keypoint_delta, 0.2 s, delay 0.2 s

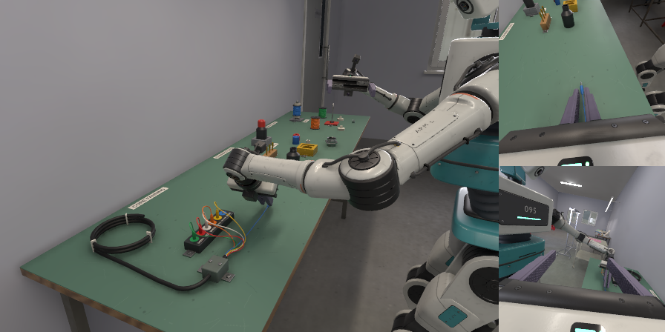R 337 143 1059, -25 7 -97, -97 -7 24, 128. L 44 436 842, 28 71 65, 92 0 -39, 13. Base. Camera 467, -1 36 93, 100 2 0

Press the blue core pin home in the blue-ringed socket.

R500500500 L507514514499500501498500501 B500500500
